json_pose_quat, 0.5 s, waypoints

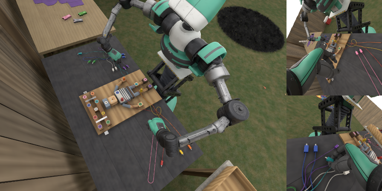R 326 -307 15, -5 -3 -100, -59 81 0, 1, tips 23 35 125, 22 59 126, 5 44 116, -9 32 67, -20 35 61. L 461 336 221, 17 -11 -98, 52 86 0, 9, tips 21 -30 124, 21 -63 125, 5 -44 116, -9 -33 67, -20 -34 60. Base. Camera 671 409 928, -34 -33 -88, -83 55 12
{"right": {"position": [0.326, -0.307, 0.015], "rotation": [0.027, 0.311, -0.950, 0.008], "gripper": 0.001, "thumb": [0.023, 0.035, 0.125], "index": [0.022, 0.059, 0.126], "middle": [0.005, 0.044, 0.116], "ring": [-0.009, 0.032, 0.067], "little": [-0.020, 0.035, 0.061]}, "left": {"position": [0.461, 0.336, 0.221], "rotation": [0.099, 0.267, 0.958, -0.029], "gripper": 0.009, "thumb": [0.021, -0.030, 0.124], "index": [0.021, -0.063, 0.125], "middle": [0.005, -0.044, 0.116], "ring": [-0.009, -0.033, 0.067], "little": [-0.020, -0.034, 0.060]}, "base": [0.000, 0.000, 0.000]}

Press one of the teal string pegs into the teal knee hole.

{"right": {"position": [0.324, -0.307, 0.015], "rotation": [0.027, 0.329, -0.944, 0.009], "gripper": 0.000, "thumb": [0.023, 0.043, 0.123], "index": [0.021, 0.052, 0.124], "ring": [-0.010, 0.032, 0.067], "little": [-0.019, 0.034, 0.061]}, "left": {"position": [0.461, 0.336, 0.222], "thumb": [0.022, -0.030, 0.124], "ring": [-0.009, -0.033, 0.068], "little": [-0.019, -0.035, 0.060]}}
